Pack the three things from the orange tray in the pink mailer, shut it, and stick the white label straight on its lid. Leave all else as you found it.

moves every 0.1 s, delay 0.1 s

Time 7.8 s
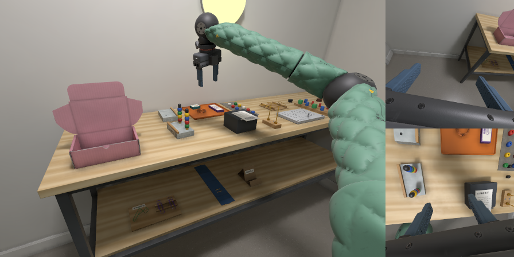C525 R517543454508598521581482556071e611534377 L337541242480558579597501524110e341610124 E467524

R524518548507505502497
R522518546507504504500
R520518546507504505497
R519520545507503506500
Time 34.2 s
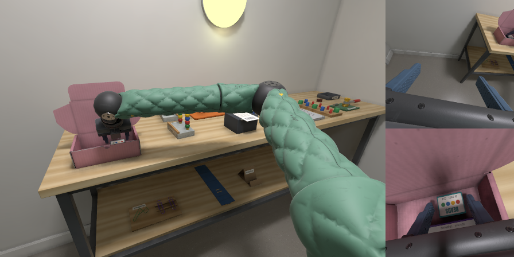C525 R424591413478582553592500539065e562542393 L338541242480558579597501524110e341610125 E467524

R515456498500499500500e510481495
R527458500499499500503
R537461505
R542465510499499500505
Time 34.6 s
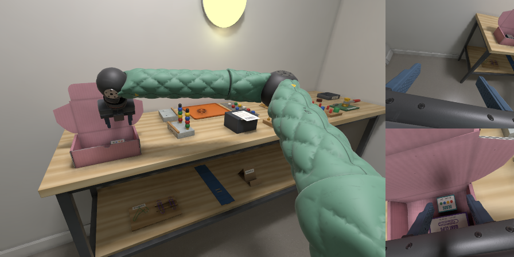C525 R431572412477582552592500540065e568534391 L338541242480558579597500524110e341609125 E467524

R544471515499499499500
R545472520499499499500e536498491
R545476524e536499490
R546480528499499500503e534503490
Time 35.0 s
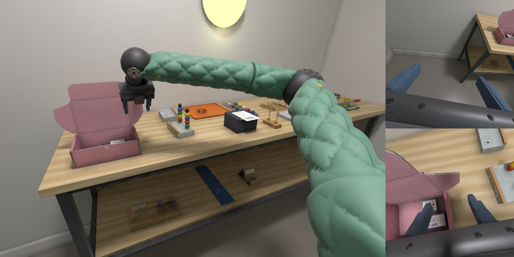C525 R448560419477583551591500542070e584533388 L337541242480558579597500524110e341610125 E467524

R544484530e531504490
R544486533
R543489535500499499500
R543491537499499499504
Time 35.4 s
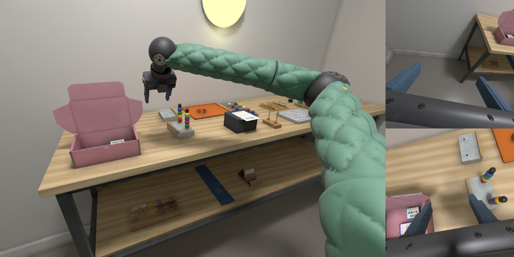C525 R466554432477584550591500543073e599534383 L337541242480558579597500524110e341610125 E467524

R540494537
R540496539e518507493
R540499540e517507493
R538500540500500500503e512506495
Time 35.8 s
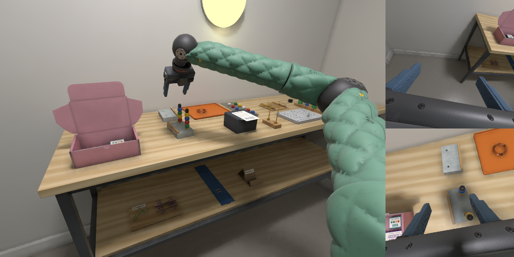C525 R482552448477584549590500543077e608537379 L337541242480558579597500524110e341610125 E467524

R537503542e510507496
R536505543500499500500
R534508543
R532510544
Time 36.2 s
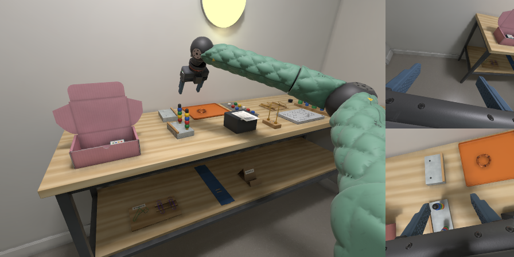C525 R497554465476585548590500544080e614540377 L337541242480558579597501524110e341610125 E467524

R530513543
R528515543500500500500
R526518544e492504505
R523521543
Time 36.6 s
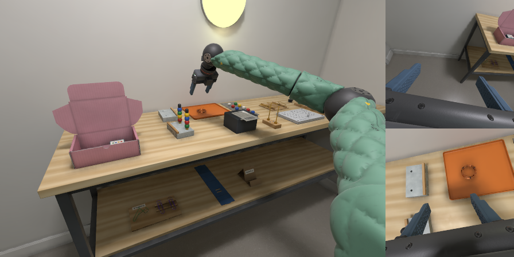C525 R507560481476585547590500545080e614544377 L337541242480558579597501524110e341610125 E467524

R520525543
R517529541
R512528535
R508523527
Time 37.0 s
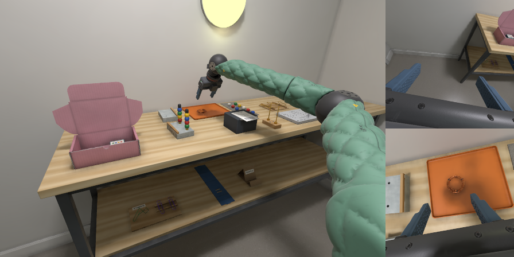C525 R516571499476585547589500545080e610547380 L337541242480558579597501524110e341610124 E467524

R503513515
hold
hold
hold
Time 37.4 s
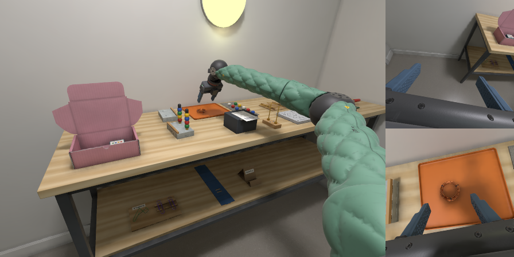C525 R518577507476585547589500545080e607549381 L337541242480558579597501524110e341610124 E467524

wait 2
R500499499
hold
R499498499
R500498499
hold
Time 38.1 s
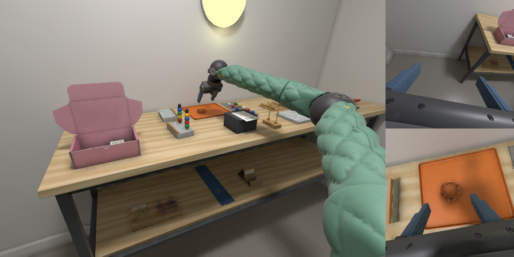C525 R517577507476585548590500545080e607549381 L337541242480558579597501524110e341610124 E467524

hold
R498509504
R495520510500499500500
R492529514
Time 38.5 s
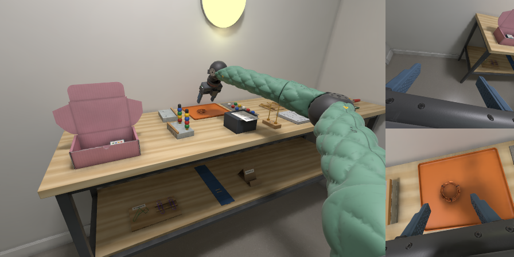C525 R517580508476585547590500545080e606549382 L337541242480558579597501524110e341610125 E467524

R492528515
R493525513
R495519510e484505506
R496513507
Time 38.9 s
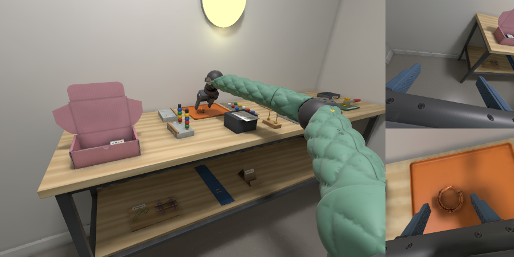C525 R514592514476585547589500545080e600553385 L337541242480558579597501524110e341610124 E467524

R497508505
R499504503
R500501501
hold
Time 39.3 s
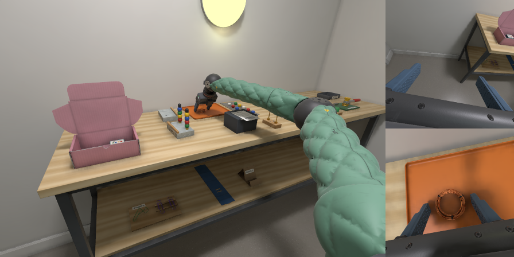C525 R513595516476585547589500545080e598554386 L337541242480558579597501524110e341610124 E467524

R500498498500500500497
hold
hold
R501498500500500500497
hold
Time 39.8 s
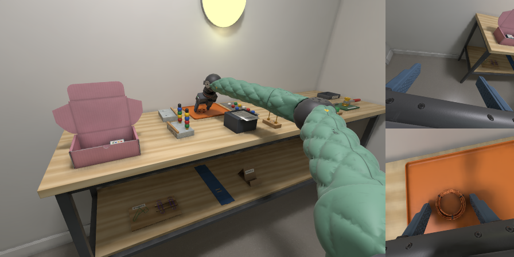C525 R513595516476585547589500545077e598554386 L337541242480558579597501524110e341610124 E467524

R500499499500500500497
hold
R500498499500500500497
hold
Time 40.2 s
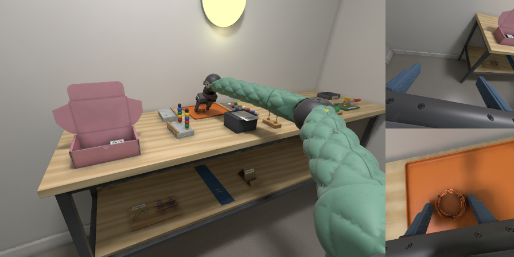C525 R513595516476585547589500545071e597554386 L337541242480558579597501524110e341610124 E467524

R501498499500500500497
hold
R501498499501500500497
R500498499
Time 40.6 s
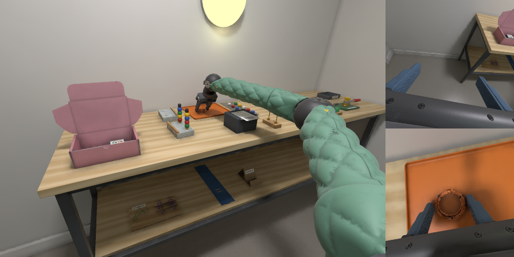C525 R513595516476585547589500545065e597554386 L337541242480558579597501524110e341610124 E467524

R500498499500500500497
hold
R501498499500500500497
R501498499500500500497
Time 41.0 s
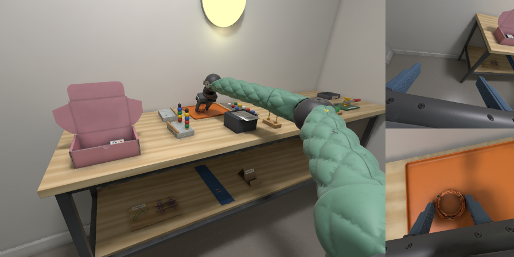C525 R513595516476585547589500545061e597554386 L337541242480558579597501524110e341610124 E467524

R501498499500500500497
hold
R500499499500500500497
hold
R500496499
R500487499
R500474497
R498461489
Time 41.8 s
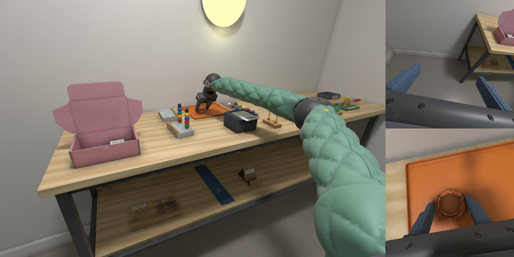C525 R513594516476585547589500545061e597553386 L337541242480558579597501524110e341610124 E467524

R495454480
R491453472
R488456466500501500500
R485462461e509485494
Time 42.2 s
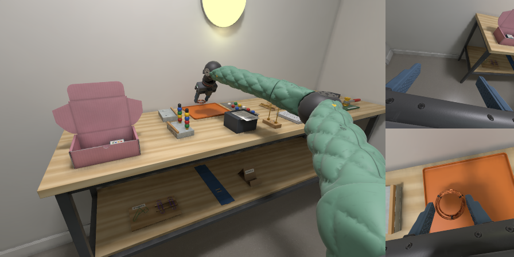C525 R511577510476585547589500545061e600548384 L337541242480558579597501524110e341610124 E467524

R483466459
R482470456
R481473454
R479476453500501500500
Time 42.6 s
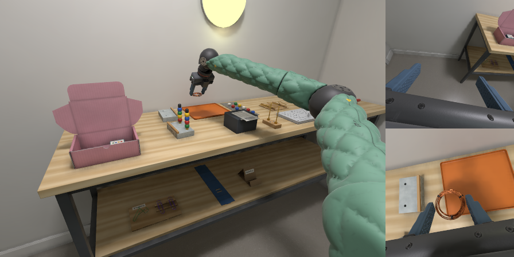C525 R504563493477585548590500544061e606543381 L337541242480558579597501524110e341610124 E467524

R478479454
R476481453e499492499
R476482453e498490499
R475485453
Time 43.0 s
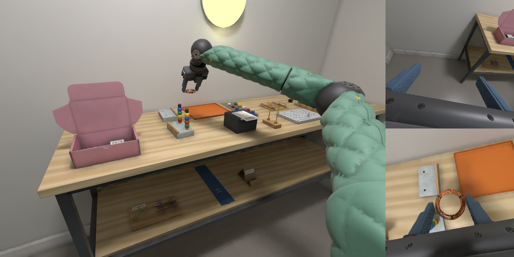C525 R495555474477585548590499543061e608540379 L337541242480558579597501524110e341610124 E467524

R474487453
R472490453499501500500
R472491454
R470493454e485490505
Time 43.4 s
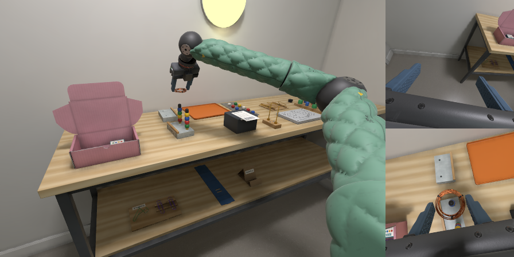C525 R484550455478585548590499543061e607536380 L337541242480558579597501524110e341610125 E467524

R469494454e484489505
R468496455e481489506
R467499456500501500500
R465501458
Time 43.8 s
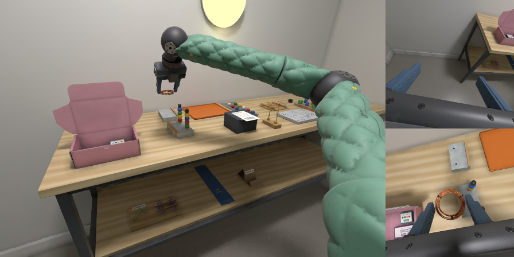C525 R471548437478585548591499542061e602532381 L337541242480558579597501524110e341610125 E467524

R464503459
R464505462e468491509
R462508463e465491509
R460510465e461493510
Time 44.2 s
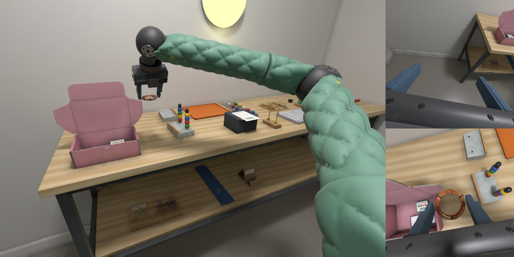C525 R458549422479585549591499541061e591528385 L337541242480558579597500524110e341610125 E467524

R459513468e457495510
R458516472500501500500e455498510
R457520476e452500509
R455523480e451502508
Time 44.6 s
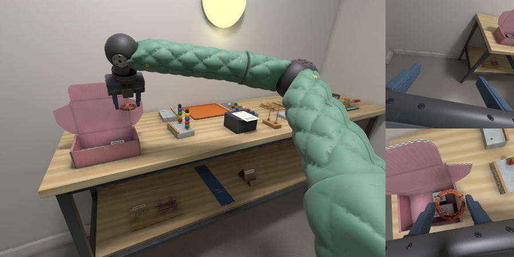C525 R439555407479585549591499541061e575526388 L337541242480558579597500524110e341610125 E467524

R455523485e451504507
R455526490500500501500e450508506
R457528495e452510505
R463526499500501501500
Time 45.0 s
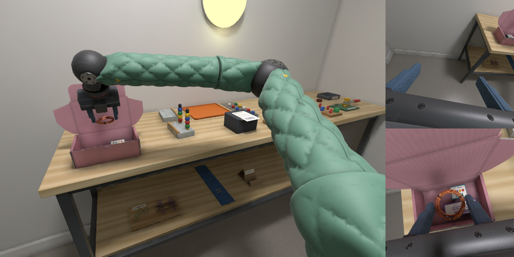C525 R420565401479585549591499540061e556526391 L338541242480558579597501524110e341610125 E467524

R470521501
R483512501
hold
hold
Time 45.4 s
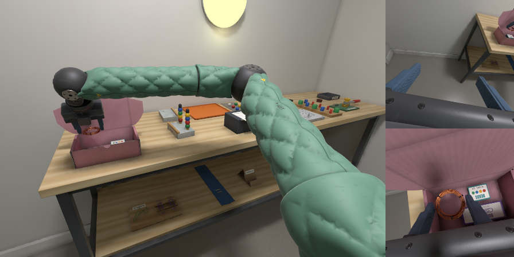C525 R407575401479585549592500539061e544530392 L338541242480558579597500524110e342610125 E467524

hold
hold
hold
hold
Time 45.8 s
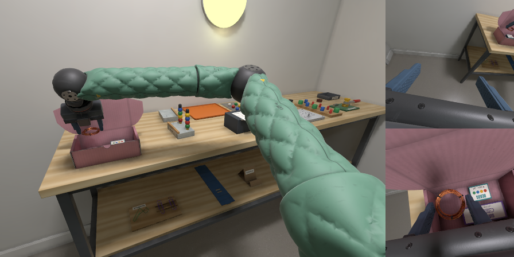C525 R407574401479585549592500540061e544530392 L338541242480558579597501524110e341610125 E467524

R502498500
R503498500
hold
hold
